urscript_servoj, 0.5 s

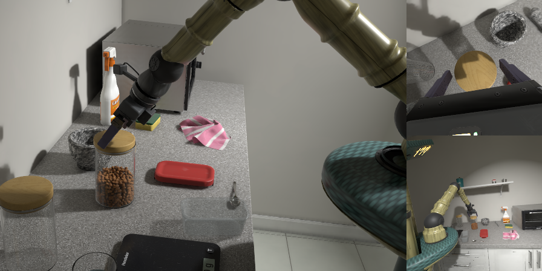R joints -37 48 -7 93 36 7 146, 614 362 193, 46 30 -84, 56 -83 1, 110. Torso joints 868. Camera -215 863 654, 65 -63 -43, -66 -75 9
servoj([-0.6539, 0.8422, -0.1135, 1.6254, 0.6210, 0.1170, 2.5499])
rq_move(1)
set_torso([0.868])

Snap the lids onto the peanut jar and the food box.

servoj([-0.6849, 0.8249, -0.1571, 1.6081, 0.6237, 0.1619, 2.5657])
rq_move(0)
